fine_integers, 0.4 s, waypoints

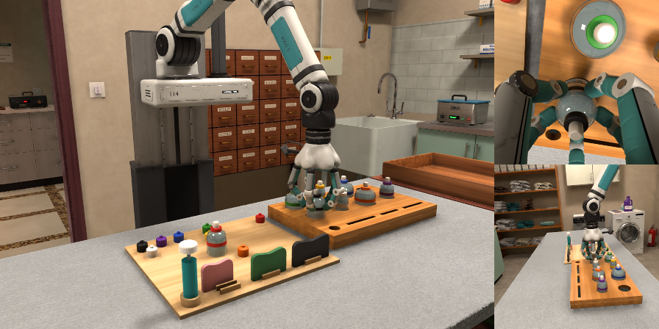R 592 172 68, 0 0 -100, 56 83 0, 41, tips 0 -29 145, 27 -9 145, 17 23 145, -17 23 145, -27 -9 145. Base. Camera 1358 -375 382, -88 42 -23, 43 90 -1
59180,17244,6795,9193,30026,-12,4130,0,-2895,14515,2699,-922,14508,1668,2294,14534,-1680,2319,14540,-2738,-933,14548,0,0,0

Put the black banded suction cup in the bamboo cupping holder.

59133,17228,5582,9149,29993,-50,2644,0,-1739,14023,979,-341,13714,582,867,13734,-602,793,13706,-951,-278,13729,-59,14,0
